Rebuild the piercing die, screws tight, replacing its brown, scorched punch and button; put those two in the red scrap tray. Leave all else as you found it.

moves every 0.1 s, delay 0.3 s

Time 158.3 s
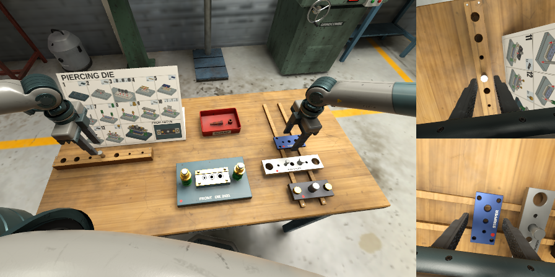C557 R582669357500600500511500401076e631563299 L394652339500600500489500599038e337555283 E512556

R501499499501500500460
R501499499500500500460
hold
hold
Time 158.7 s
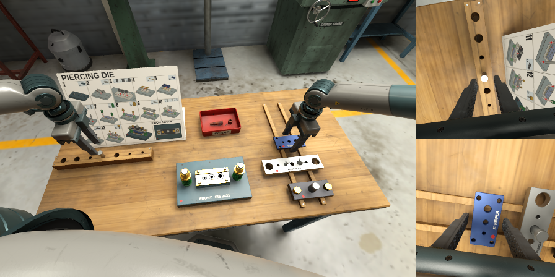C557 R581671357500600500511500401076e631565299 L394652339500600500489500599038e337555283 E512556

hold
R501499500501500501490
R501499499501500501490
R501498499500500500490
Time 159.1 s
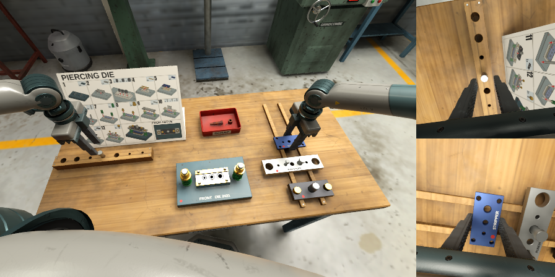C557 R582671357500600500511500401058e631565299 L394652339500600500489500599038e337555283 E512556

R501490499500500500500
R501480499
R500470499
R500467498
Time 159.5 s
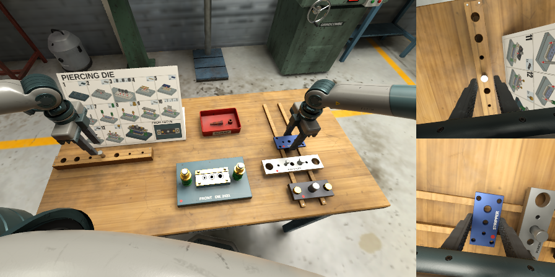C557 R582671357500600500511500401058e631565299 L394652339500600500489500599038e337555283 E512556

R500473499
R500483499
hold
hold
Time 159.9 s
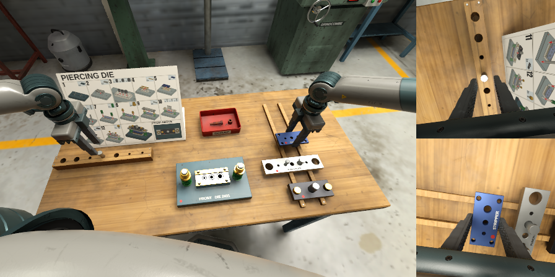C557 R581663357500600500511500401058e632561298 L394652339500600500489500599038e337555283 E512556

hold
hold
R492492494
R481486488
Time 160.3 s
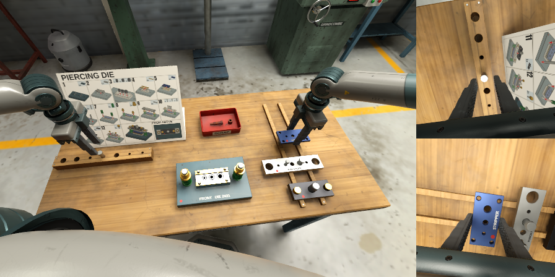C557 R581660357500600500511500401058e633559297 L394652339500600500489500599038e337555283 E512556

R465477481
R454471475
R447467471e485484515
R444465470e482482518
R443466469e478481520
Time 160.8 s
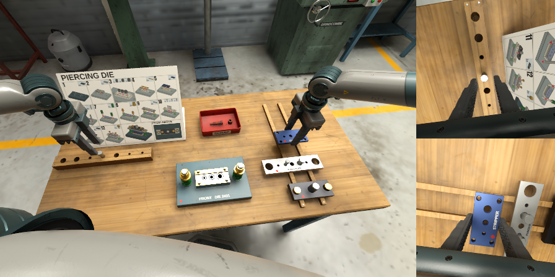C557 R576657354500600500511500401058e632557298 L394652339500600500489500599038e337555283 E512556

R443468468e474482522
R442471467
R441476467
R439481466
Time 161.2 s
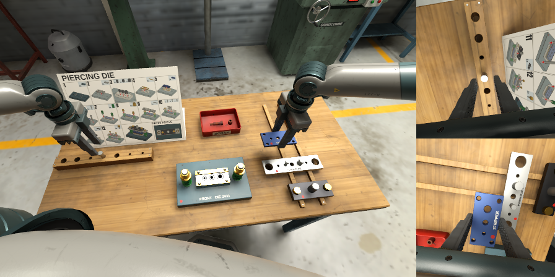C557 R559648345500600501511501401058e627552303 L394653339500600500489500599038e337555283 E512556

R438487466
R437492465
R437495465e446502529
R437496465e441501528
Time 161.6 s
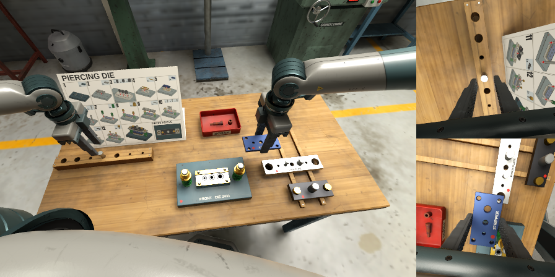C557 R539640335501600500511500401058e617548311 L394653339500600500489500599038e337555283 E512556

R438497466
R444501469
R453510474
R469525482
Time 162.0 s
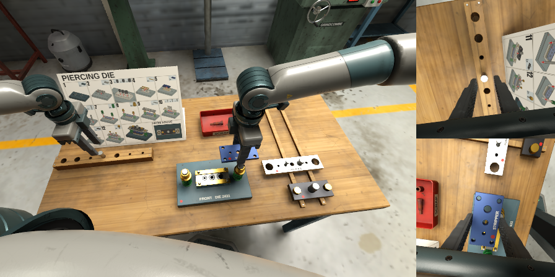C557 R519638325501600500511500401058e600548321 L394653339500600500489500599038e337555283 E512556

R483539489
R494544495
R500540497e494530499
R501525498e497516500
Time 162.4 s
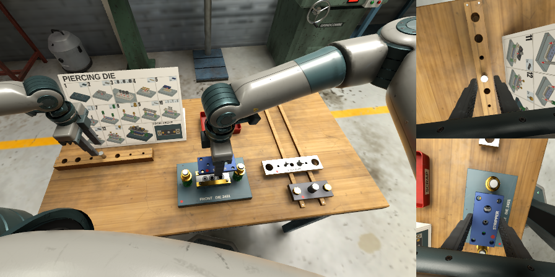C557 R502642316501600500511500401058e584553327 L395653339500600500489500599038e338555284 E512556

hold
hold
hold
R501498499
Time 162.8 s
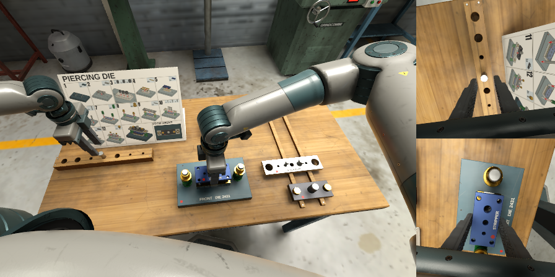C557 R500656315500600500511500401058e580563327 L395653339500600500489500599038e338555283 E512556

hold
hold
hold
R501498499
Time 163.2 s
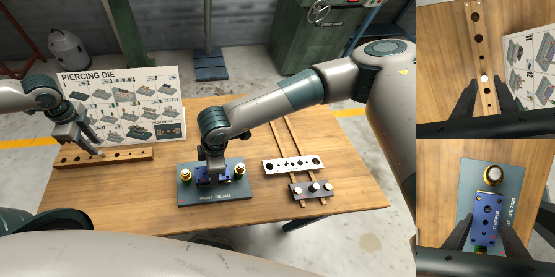C557 R500655315500600500511500401058e580562327 L395652339500600500489500599038e338555283 E512556

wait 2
R501503498
R501507498
R501511498
R501511498
R501508499
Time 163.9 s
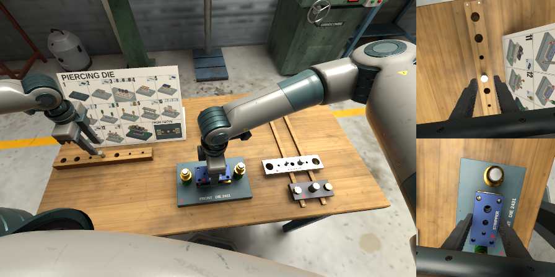C557 R501656315500600500511500401058e581562327 L395652339500600500489500599038e338555283 E512556

hold
hold
hold
R501500499500500500518
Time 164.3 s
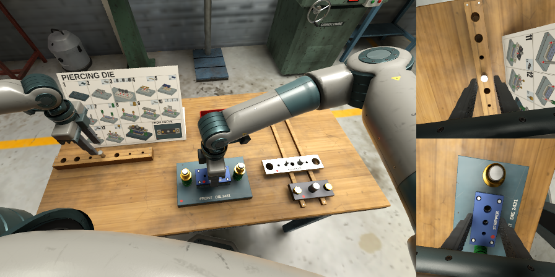C557 R501660315500600500511500401058e580565327 L395652339500600500489500599038e338555283 E512556

hold
hold
R501500498
R501493498
R501481498
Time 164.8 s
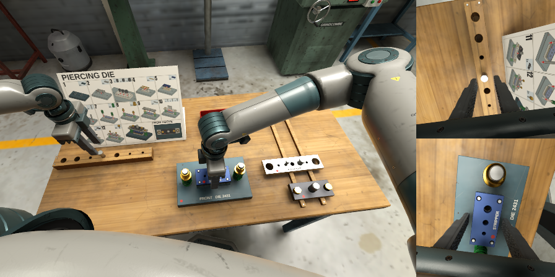C557 R501660315500600500511500401076e580566327 L395652339500600500489500599038e338555283 E512556

R501464499
R501449499
R508444500
R520451502
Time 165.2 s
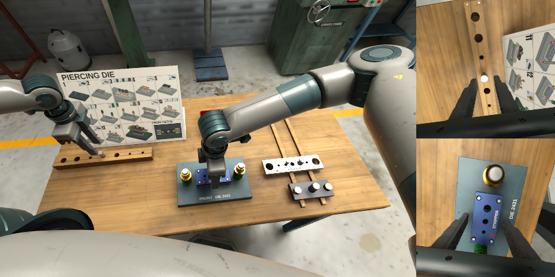C557 R501657315500600500511500401076e580565327 L395652339500600500489500599038e338555283 E512556

R538466506e539471489
R554483509e554481482 Le501498503
R565495512e564490475
R571504512e566497470
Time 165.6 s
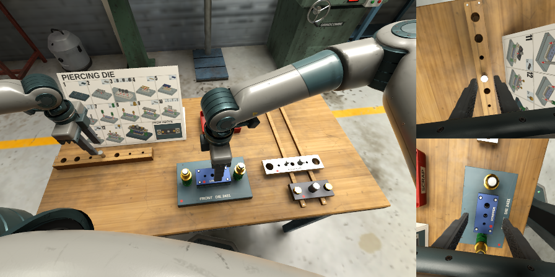C557 R504641316500600500511500401076e584554327 L395652339500600500489500599038e338555283 E512556

R572506512e567499465 Le500501501
R572509512e564501462
R572514512e559504460
R572516513e555506458
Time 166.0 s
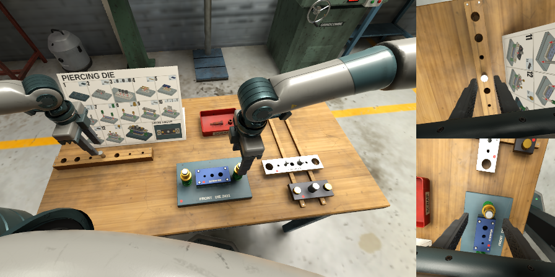C557 R524640320500600500511500401076e603550320 L394653339500600500489500599038e337555283 E512556

R572518513e551505457
R572520513e548506456
R569519513e542506458
R566518512e535506461
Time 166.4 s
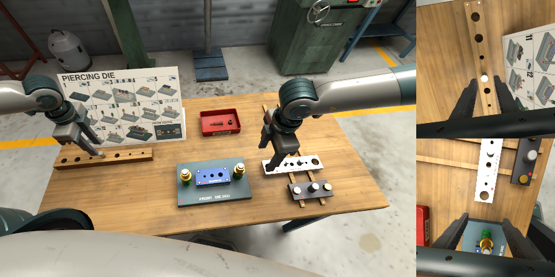C557 R547644324500600500511500401076e624550307 L394653339500600500489500599038e337555283 E512556

R555519509e526507469
R540521506e516509480
R523519503
hold
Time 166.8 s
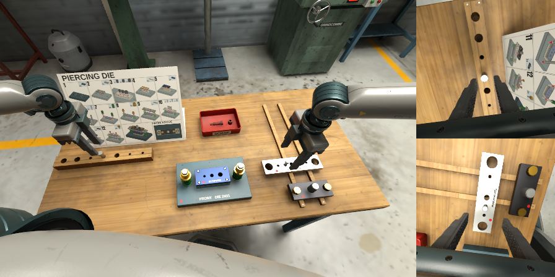C557 R569651329500600500511500401076e638552293 L394652339500600500489500599038e337555283 E512556

hold
hold
hold
hold
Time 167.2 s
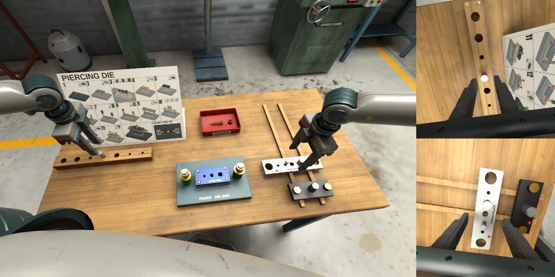C557 R577656330500600500511500401076e642555287 L394652339500600500489500599038e337555283 E512556

hold
R501508499
R501517499
R502529499
R501536499
R501533499
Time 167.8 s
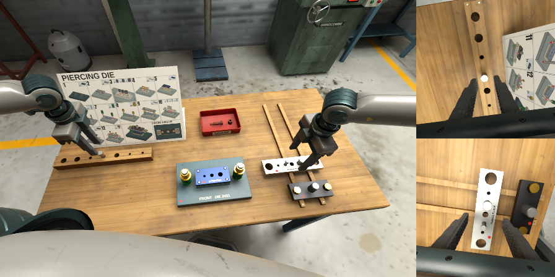C557 R577657330500600500511500401076e642555287 L394652339500600500489500599038e337555283 E512556

R501526499
R500515499
hold
hold
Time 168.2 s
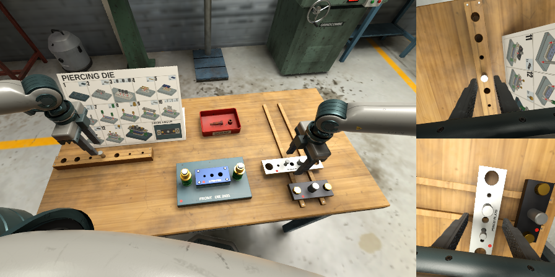C557 R578667330500600500511499401076e641561288 L394652339500600500489500599038e337555283 E512556

R501500499501500500460
R501499499501500500460
R501499499500500500460
R501499499500500500490
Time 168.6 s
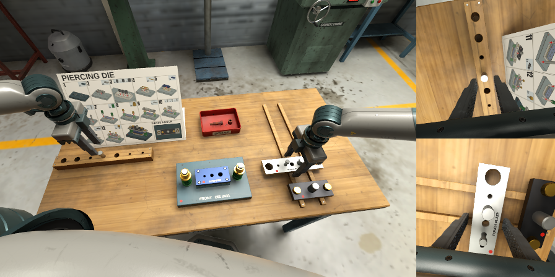C557 R577671330500600500511500401076e640564289 L394652339500600500489500599038e337555283 E512556

R501498499500500500490
R501493499500500500490e500494501
R501485499e501490500
R500475499e503483499
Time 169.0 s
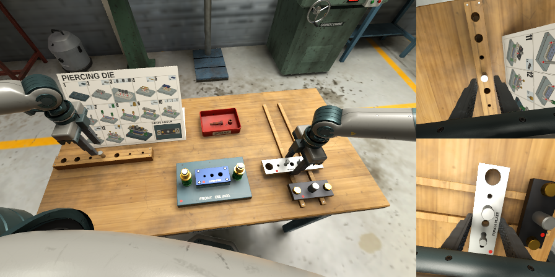C557 R577671330500600500511500401058e640564289 L394652339500600500489500599038e337555283 E512556

R499466499
R500458499
R499461499
R500470500
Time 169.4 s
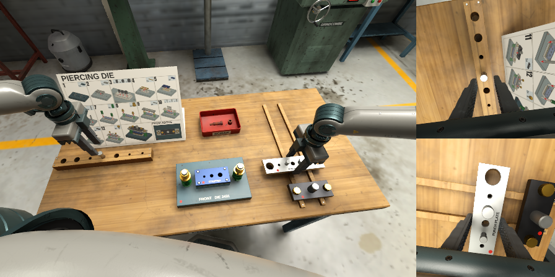C557 R577668330500600500511500401058e640562288 L394652339500600500489500599038e337555283 E512556

R500482499
hold
hold
hold
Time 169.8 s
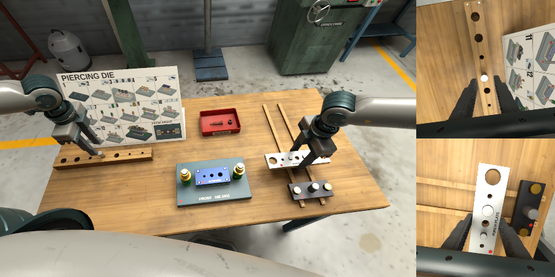C557 R577658330500600500511500401058e642556287 L394652339500600500489500599038e337555283 E512556

hold
hold
R499494498
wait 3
R493485497
R486474496
R475458494
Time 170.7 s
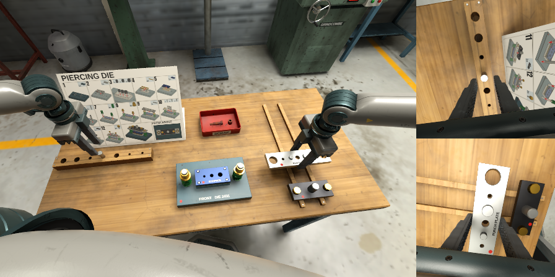C557 R577657330500600500511500401058e642555286 L394652339500600500489500599038e337555283 E512556

R467446492e488473515 Le502500503
R458441491e483466520
R453443489e476465525
R446451488e469470531
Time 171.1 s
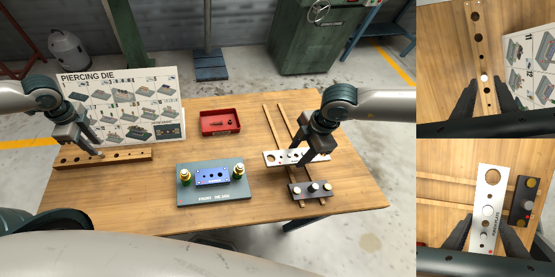C557 R572650329500600500511500401058e641553288 L394652339500600500489500599038e336555283 E512556

R440461486e463480536
R435473486e455487541
R432484485e446493544
R430491484e441496544
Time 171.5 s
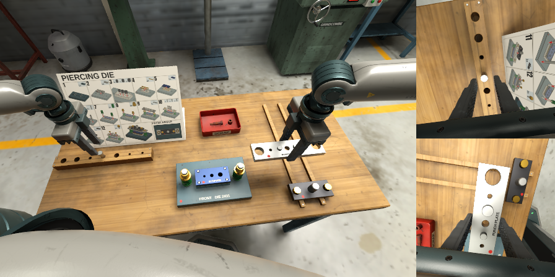C557 R557633326500600500511500401058e634543295 L394652339500600500489500599038e337555283 E512556

R429493484e437498542
R430493484e435498538
R431493484e433499534
R433494484e433499529
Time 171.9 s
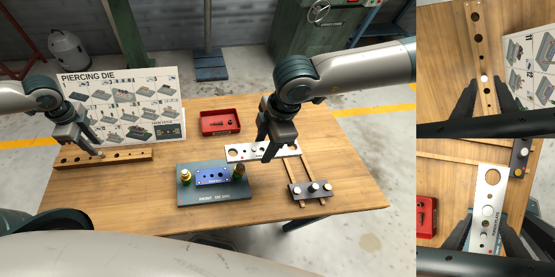C557 R535630322501600500511500401058e618540309 L394653339500600500489500599038e337555283 E512556

R437496485e436502525 Le500499504
R450507488e446510518
R464518491e461518513 Le501497504
R481528494e477521508
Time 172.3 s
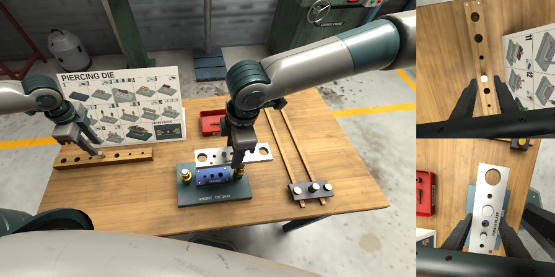C557 R515629318501600500511500401058e597540322 L394652339500600500489500599038e337555283 E512556

R493529497e488523505 Le501498503
R500520498e496513502
hold
hold
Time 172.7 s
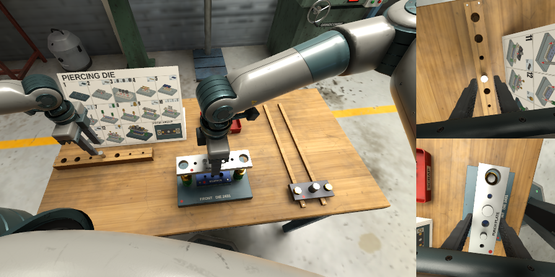C557 R501636315500600500511500401058e582545327 L395652339500600500489500599038e338555283 E512556

hold
hold
hold
hold
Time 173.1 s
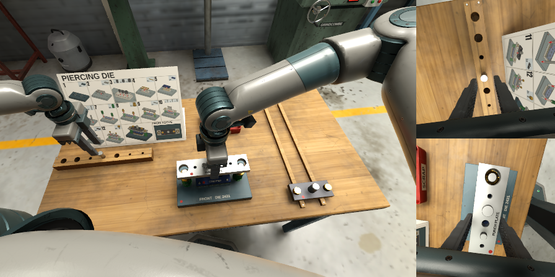C557 R500641315500600500511500401058e580549328 L394653339500600500489500599038e337555283 E512556

hold
R502495499
hold
hold
hold
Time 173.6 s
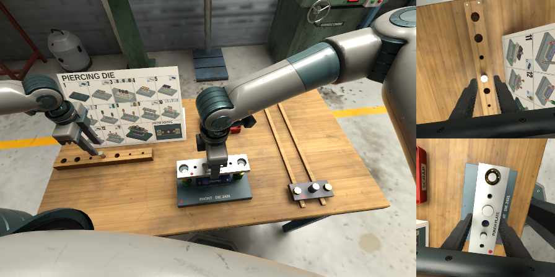C557 R500641315500600500511500401058e580549328 L395653339500600500489500599038e337555283 E512556

R502499498
R502504498
R502509498
R502510498
R501511498
R501511498
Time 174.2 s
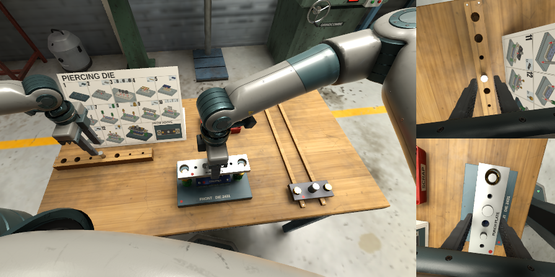C557 R501643315500600500511500401058e581550328 L395653339500600500489500599038e338555283 E512556

R501511499
R501509499
R501505498
hold
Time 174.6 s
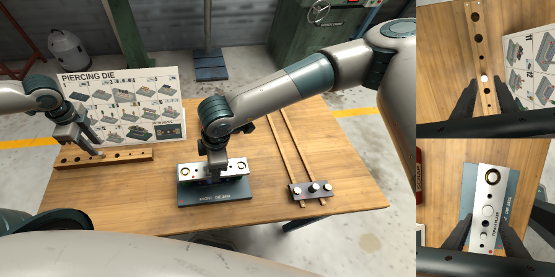C557 R501648315500600500511500401058e581554328 L395653339500600500489500599038e338555283 E512556

hold
hold
R501500498500500500518 L502508497500500500496
L502516495
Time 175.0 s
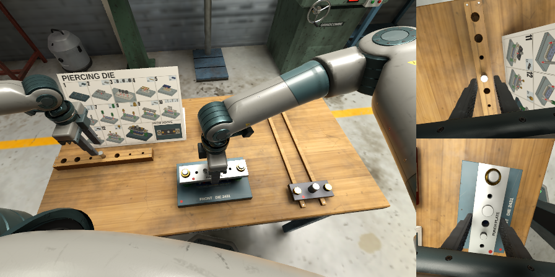C557 R501652315500600500511500401058e580557328 L395653339500600500489500599038e338555283 E512556

L502522495
R501501499 L501521497
L501514499
hold
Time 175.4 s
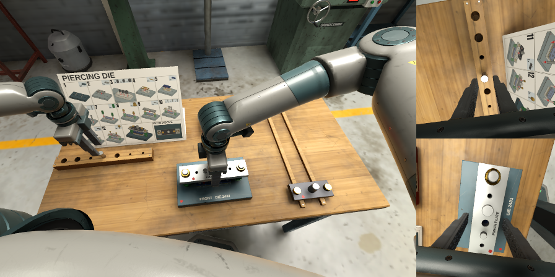C557 R501652315500600500511500401076e580557328 L395655339500600500489500599034e338555284 E512556

L501501498
L501499498500500500466
hold
hold
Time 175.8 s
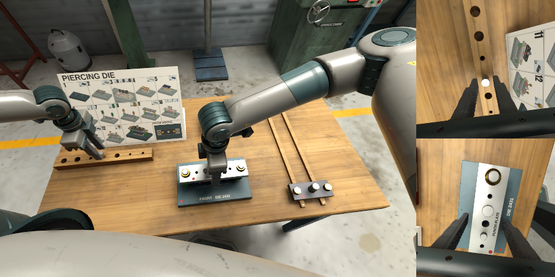C557 R501652315500600500511500401076e580557328 L395661338500600500489500599034e339556286 E512556

hold
R501497499 L501497499
R501487499 L501492499
R502475499 L501484499
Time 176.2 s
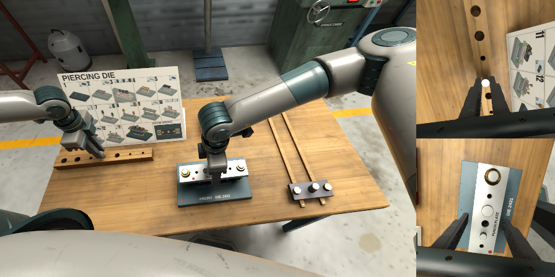C557 R501652315500600500511500401076e580557328 L395661338500600500489500599018e339556286 E512556

R510465498 L500476498
R521462496 L500471498
R538471494e538475488 L500468499
R553485492e552483482 L501469499e498497493
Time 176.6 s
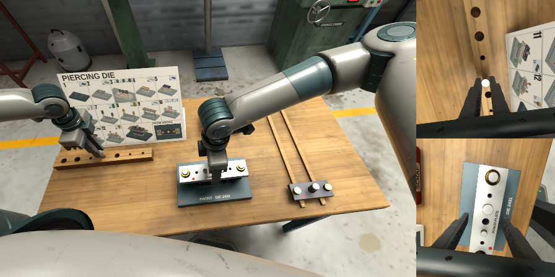C557 R501647315500600500511500401076e581555328 L395658338500600500489500599018e338556285 E512556

R565497491e562490476 L502477499
R571502491
R574506491
R573509490
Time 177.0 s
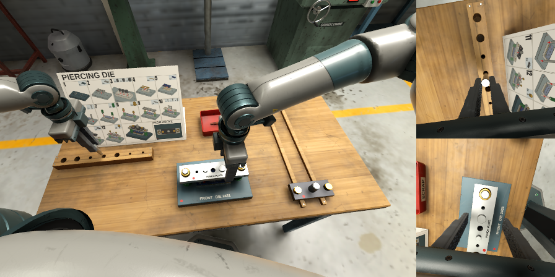C557 R513639314500600500511500401076e592546325 L395648338501600500489500599018e337555282 E512556

R573512490e569504453
R573514490e564504449
R573515491e563502444
R573516491e559504440
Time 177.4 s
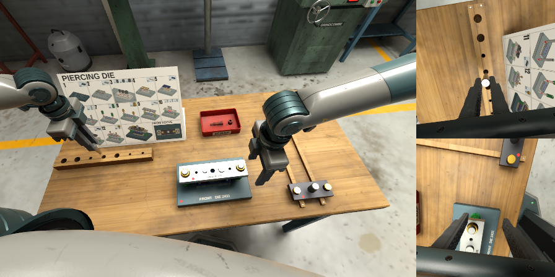C557 R536641311499600500511500401076e614547313 L395647338500600500489500599018e337555281 E512556

R572516490e554506437
R572517490e549506435
R569516490e542506436
R563516492e535505441
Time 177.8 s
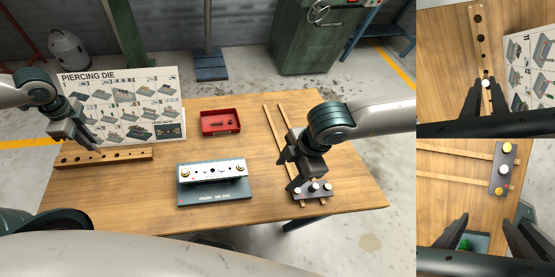C557 R560646309499600500511500401076e636548295 L395647338501600500489500599018e336555281 E512556

R548518494e523506458
R531519495e513507476
R516514497
R507508498
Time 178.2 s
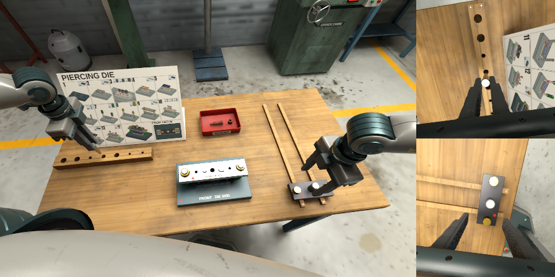C557 R582651306499600500511500401076e650549274 L394646339500600500489500599018e336555281 E512556

hold
hold
hold
hold
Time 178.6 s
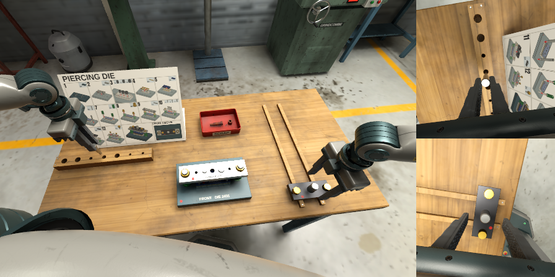C557 R587657305500600500511500401076e654552267 L394648339500600500489500599018e336555282 E512556

hold
R499500500
hold
hold
hold
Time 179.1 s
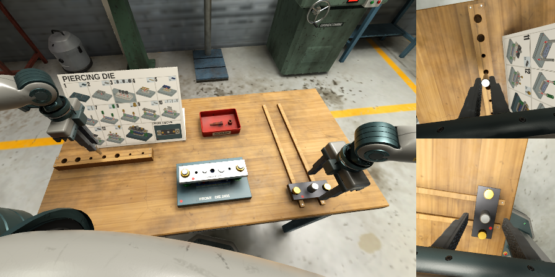C557 R587657305500600500511500401076e654552267 L394648339500600500489500599018e336555282 E512556

hold
L500487499
L500474499
L501458499
L504449498
